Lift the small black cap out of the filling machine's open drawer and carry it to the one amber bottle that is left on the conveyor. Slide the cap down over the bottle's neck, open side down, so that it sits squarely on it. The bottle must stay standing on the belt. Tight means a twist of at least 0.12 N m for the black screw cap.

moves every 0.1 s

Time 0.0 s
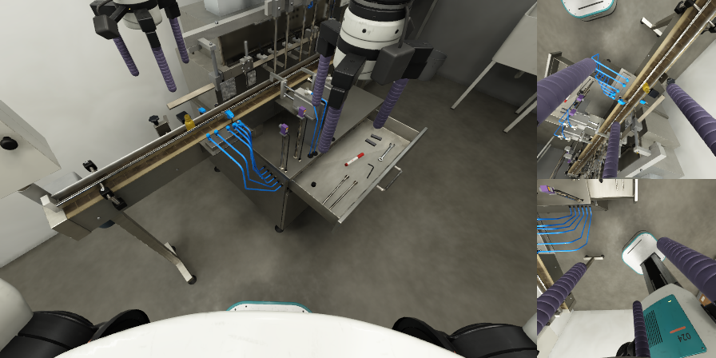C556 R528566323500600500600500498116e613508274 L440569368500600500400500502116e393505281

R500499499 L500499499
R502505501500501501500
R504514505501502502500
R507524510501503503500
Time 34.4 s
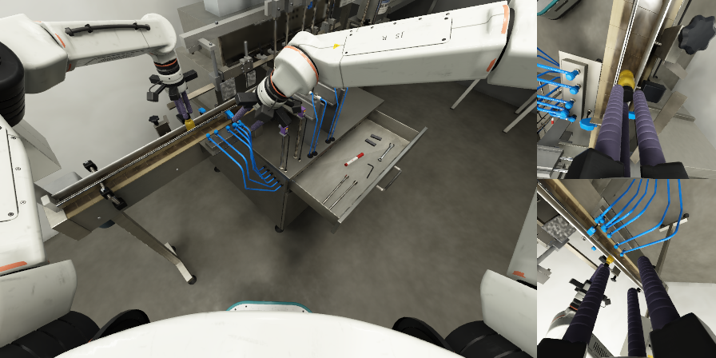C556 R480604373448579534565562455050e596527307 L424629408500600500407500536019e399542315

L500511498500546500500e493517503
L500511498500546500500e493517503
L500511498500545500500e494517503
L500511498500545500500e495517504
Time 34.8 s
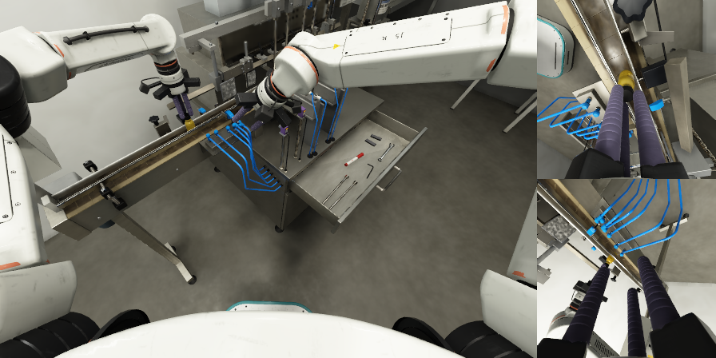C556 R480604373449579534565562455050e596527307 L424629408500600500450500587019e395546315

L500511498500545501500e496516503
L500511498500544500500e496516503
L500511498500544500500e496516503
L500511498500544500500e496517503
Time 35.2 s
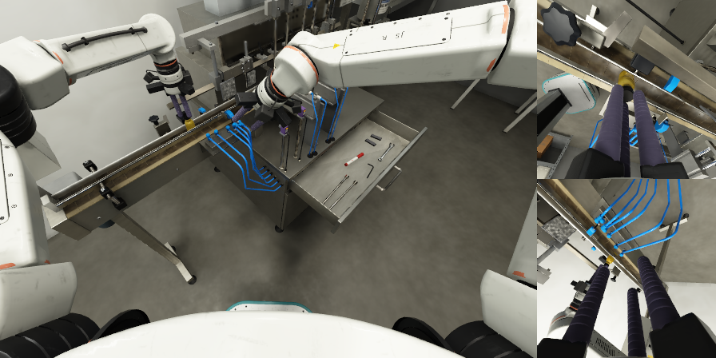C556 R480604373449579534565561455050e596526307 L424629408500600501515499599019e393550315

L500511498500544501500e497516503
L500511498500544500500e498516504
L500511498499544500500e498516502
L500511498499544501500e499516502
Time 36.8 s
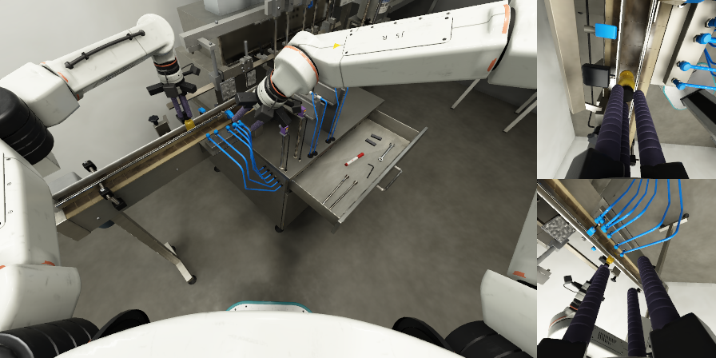C556 R480604373449579534565561455050e596526306 L424630407500600500591500458019e389561314

hold
hold
hold
hold
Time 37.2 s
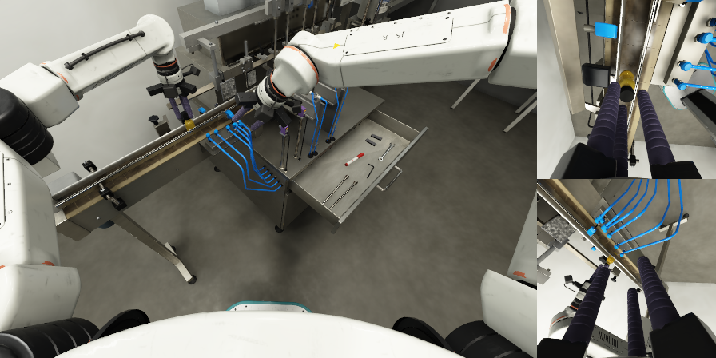C556 R480604373449579534565561455050e596526306 L424630407500600500591500458031e389561314

L501498499500495500500
L501498499500482500500
L501498499500470500500e505497502
L501498498500462501500
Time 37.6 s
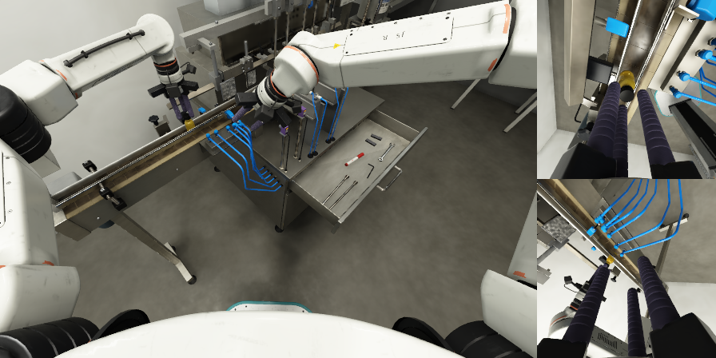C556 R480604373449579534565561455050e596526306 L424630407500600500598500482031e389560314

L501499498500459501500
L501498499500458500500e506495502
L500499499500457500500
L500499499500456500500
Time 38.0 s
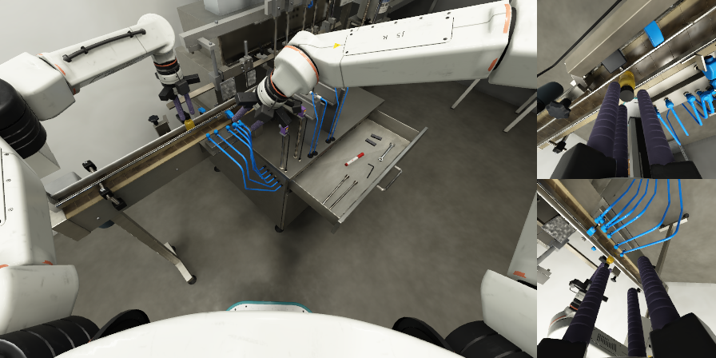C556 R480604373449579534565561455050e596526306 L424630407500600500590500544031e391556314

L501498499501456500500e506493502
Re497499501 L502498498501456500500
L501499498500457500500
L500499499500457500500
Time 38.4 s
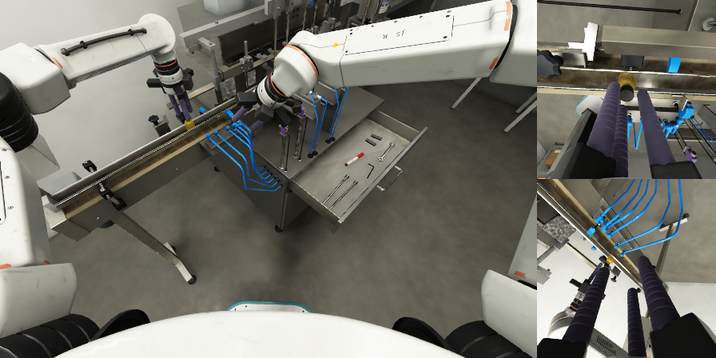C556 R480604373449579534565561455050e596525305 L424629407500600500543500590031e392552314

L501499499500457500500e508495503
L501499499500459500500
L501499498500464500500
L501498498500475500500
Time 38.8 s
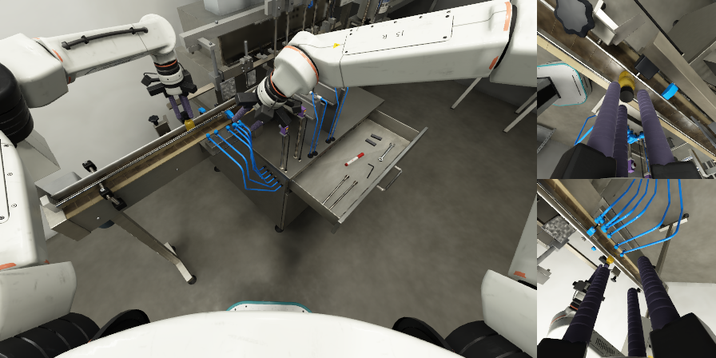C556 R480604373449579534565561455050e596525305 L424630407500600500483500599031e394548314

L501498498500486500486
hold
hold
hold
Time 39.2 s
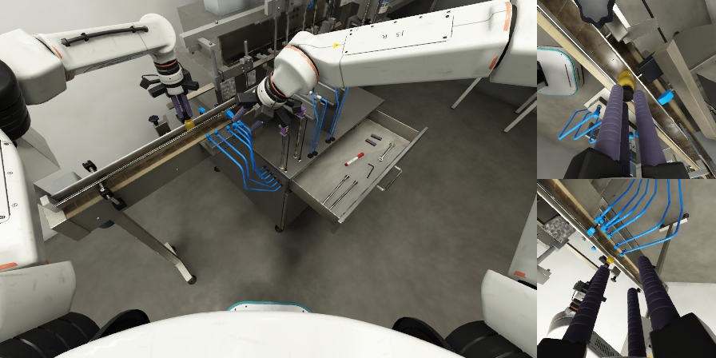C556 R480604373449579534565561455050e596525305 L424629407500600500471500596020e395547314

L500500499
L500503499
L501507498500500500490
L501511498500500500490
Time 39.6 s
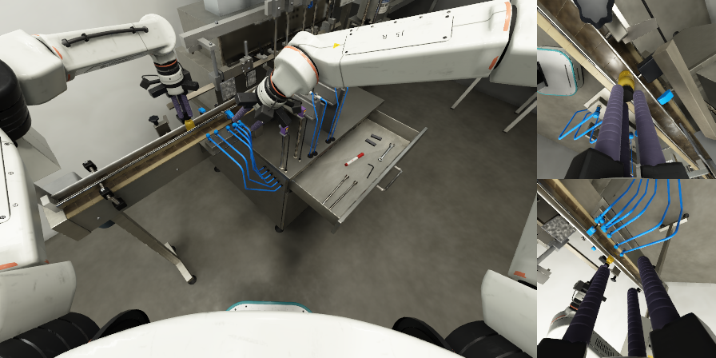C556 R480604373449579534565561455050e596525306 L424630408500600500471500596019e395547315

L500513499500500500490
L500514499
hold
hold
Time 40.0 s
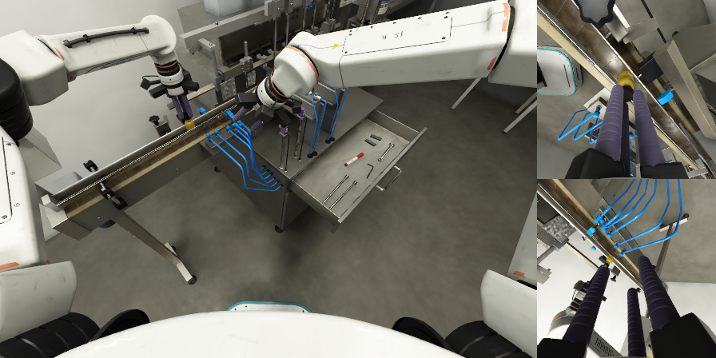C556 R480604373449579534565562455050e595526307 L424630408500600501471499596019e395547316

hold
L500516499499511500500
L500518499499523500500e498517504
L500521499499533500500e496520503
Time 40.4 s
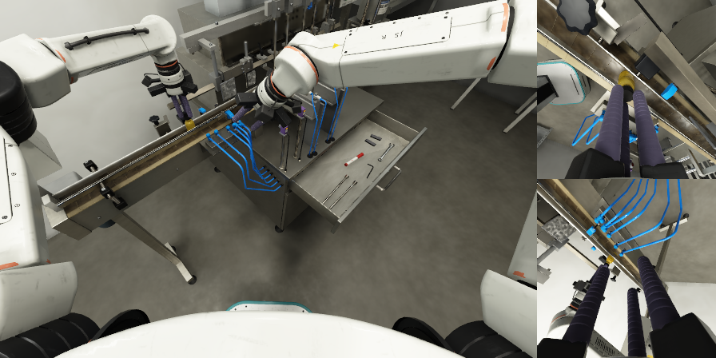C556 R480604374448579534565562455050e595526307 L424630409500600501493499600019e394549316

L500523499499540500500e495521502
L500526499499542500500
L500528499499543500500
L500529499499543500500
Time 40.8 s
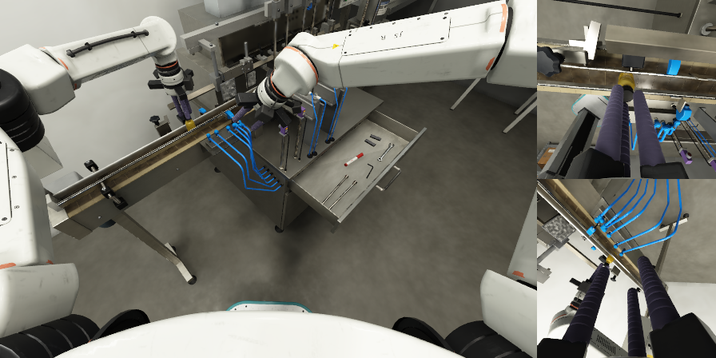C556 R480604374448579534565562455050e595526308 L424630410500600501553499585019e393553318

L500529499499543500500e495523502
L500529499499544501500
L500529499499543500500
L500529498499542500500
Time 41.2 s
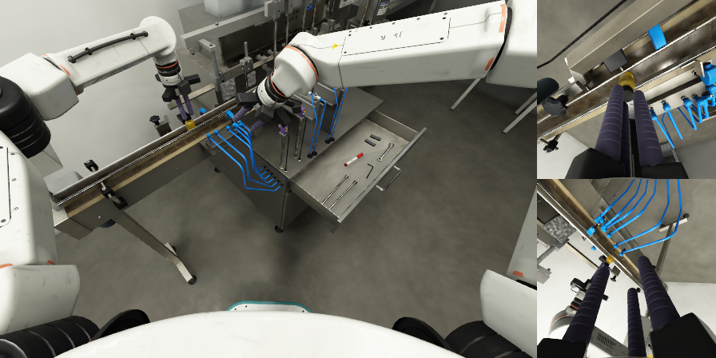C556 R480604374448579534565562455050e595526308 L424630410500600501593499536019e391557318

L500529498499540501500e496520501
L500529499499536501500e498521503
L500528498498532500500e499519503
L499528497498527501500e498518501
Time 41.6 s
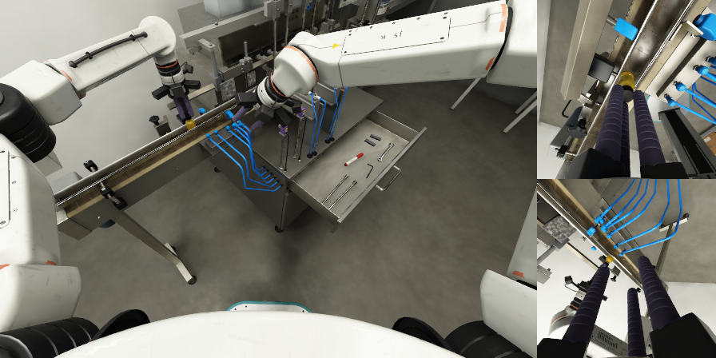C556 R480604374448579534565562455050e595526308 L424630410500600501599500487019e390561317

L498528497499523501500e497516500
L498528496499520501500
R499500501 L497528496498517501500
L497528497498513501500
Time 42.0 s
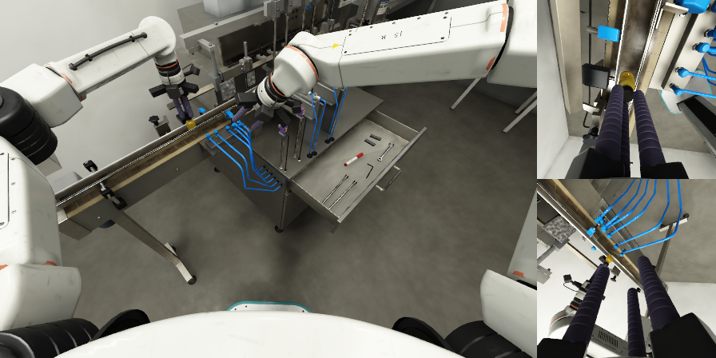C556 R480604374448579534565562455050e595526308 L424630410501600502592500462019e389562317

L497528497498507501500
hold
L496528496
hold
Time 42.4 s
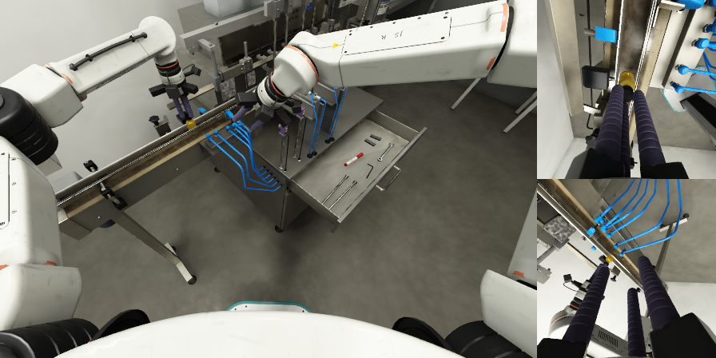C556 R480604374448579534565562455050e595526308 L424630410501600502591500459019e389562317

L496526496
L496520496
L496513496
L496507496
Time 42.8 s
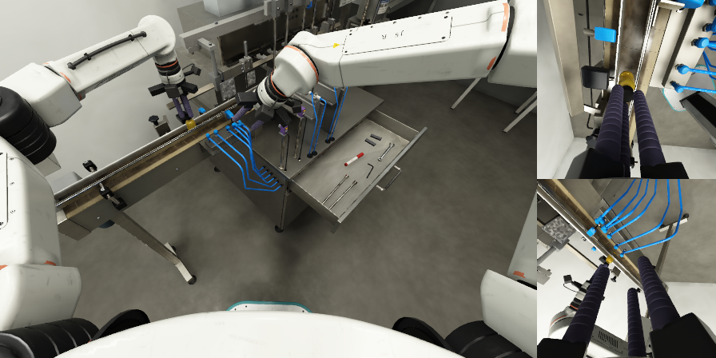C556 R480604373448579534565561455050e595526306 L425630408501600501591499458019e389562316

L496503496
L497502497
L499501497500500501540
L500499498500500501540
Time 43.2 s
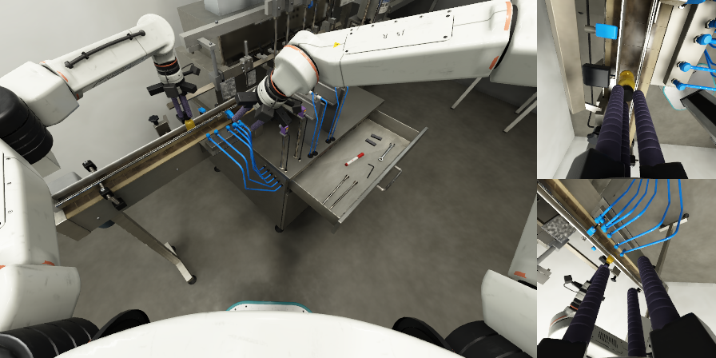C556 R481604373449579534565561455050e596525305 L424629407500600501591500458017e389561314

L500497498500500500540
L500493498500500500539
L501484498
L502475495e503493501
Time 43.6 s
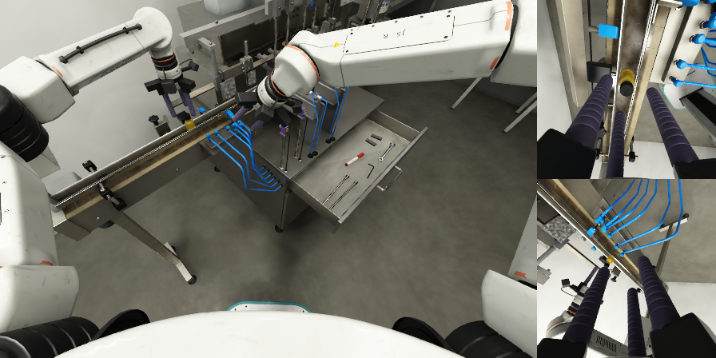C556 R481604373449579534565561455050e596525305 L424625407500600500591500458059e389559314

L505471488e499490498
L511473476e491488492
R500500498 L515479466e486489488
L515485467
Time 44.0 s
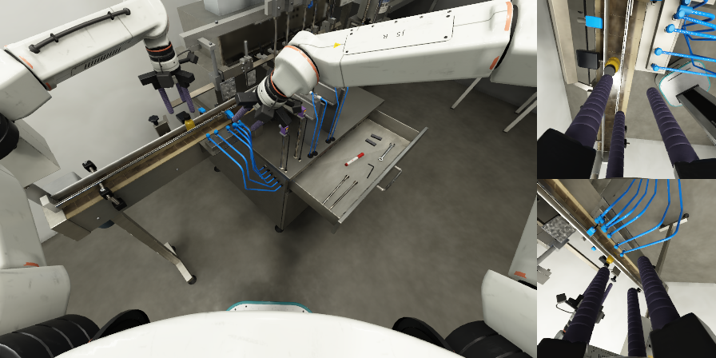C556 R480604373449579534565561455050e596525305 L429614396500600501591500458059e384553309

L512490474
L508494483
L505497489
hold
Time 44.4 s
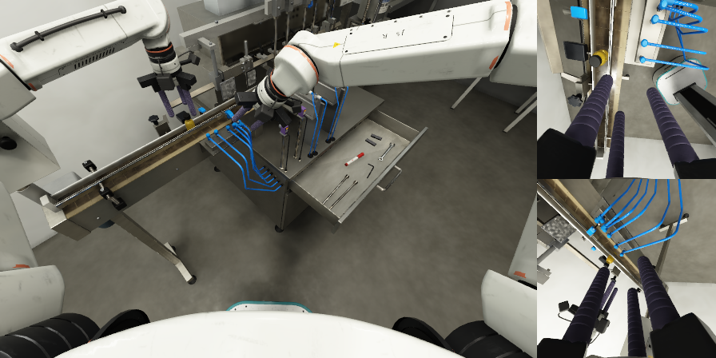C556 R480604373449579534565561455050e596525305 L432612390500600501591500458059e380551305

hold
hold
hold
L502499499
L502500499
